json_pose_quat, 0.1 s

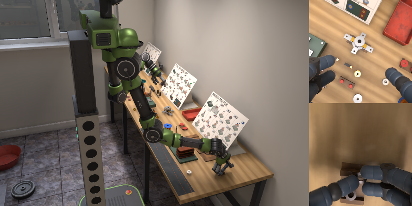R 588 -373 11, 6 1 -100, -98 -19 -6, 2, tips 0 -10 129, 12 9 131, -12 8 131. L 476 366 284, 40 13 -91, 41 -91 6, 67, tips 0 42 145, 12 -42 146, -12 -41 147. Base. Camera -198 -1322 1074, 31 83 -47, 94 -34 3
{"right": {"position": [0.588, -0.373, 0.011], "rotation": [0.022, -0.772, 0.635, -0.019], "gripper": 0.002, "thumb": [0.000, -0.010, 0.129], "index": [0.012, 0.009, 0.131], "middle": [-0.012, 0.008, 0.131]}, "left": {"position": [0.476, 0.366, 0.284], "rotation": [0.018, -0.953, -0.212, -0.215], "gripper": 0.067, "thumb": [0.000, 0.042, 0.145], "index": [0.012, -0.042, 0.146], "middle": [-0.012, -0.041, 0.147]}, "base": [0.000, 0.000, 0.000]}

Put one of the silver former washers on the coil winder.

{"right": {"position": [0.576, -0.349, 0.040], "rotation": [0.023, -0.804, 0.594, -0.018], "gripper": 0.000, "thumb": [0.000, -0.008, 0.128], "index": [0.012, 0.007, 0.130], "middle": [-0.012, 0.007, 0.130]}, "left": {"gripper": 0.066, "middle": [-0.012, -0.042, 0.147]}}
